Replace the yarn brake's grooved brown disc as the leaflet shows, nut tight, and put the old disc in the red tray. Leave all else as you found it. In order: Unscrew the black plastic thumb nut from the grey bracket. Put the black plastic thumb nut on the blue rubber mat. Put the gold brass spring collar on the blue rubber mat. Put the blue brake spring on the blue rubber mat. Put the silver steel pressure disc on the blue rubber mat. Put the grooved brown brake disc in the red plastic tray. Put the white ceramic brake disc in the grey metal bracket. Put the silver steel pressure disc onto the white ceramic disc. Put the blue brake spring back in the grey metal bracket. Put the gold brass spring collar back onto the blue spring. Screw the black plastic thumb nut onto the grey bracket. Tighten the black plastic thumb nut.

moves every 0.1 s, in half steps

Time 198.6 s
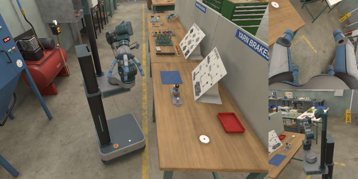C537 R484617443504571430401495490160t500407658i593500658m500593658r407500658e458599546

hold
B500500498
B500500493
B500500485
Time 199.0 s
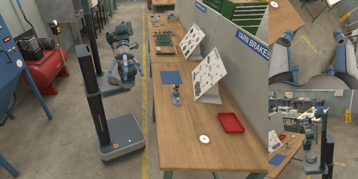C537 R483617443503571430401495491160t500407658i593500658m500593658r407500658e459599546

B500500476
B500500469
B500500462
B500500456
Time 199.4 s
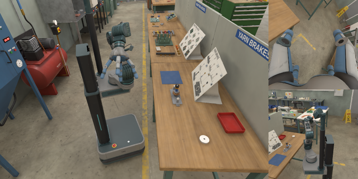C537 R473617439496571430400495501160t500407658i593500658m500593658r407500658e459599545

R497500499 B500500449
B500500444
B500500438
B500500434
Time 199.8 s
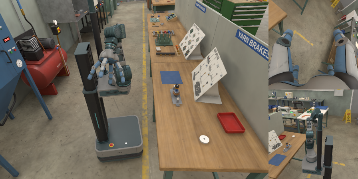C537 R454617435484571431402495518160t500407658i593500658m500593658r407500658e460599541

B500500429
B500500425
B500500422
B500500420
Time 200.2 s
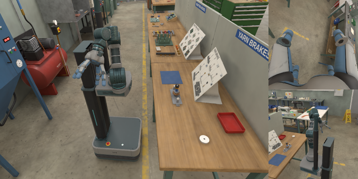C537 R431617434469571437409495540160t500407658i593500658m500593658r407500658e460599537

B500500418
B500500416
B500500415
B500500415
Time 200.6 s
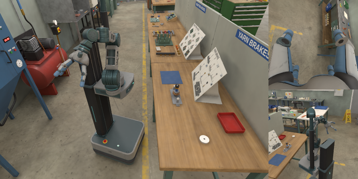C537 R405617440454571447422495562160t500407658i593500658m500593658r407500658e458599532

B500500416
B500500418
B500500421
B500500424
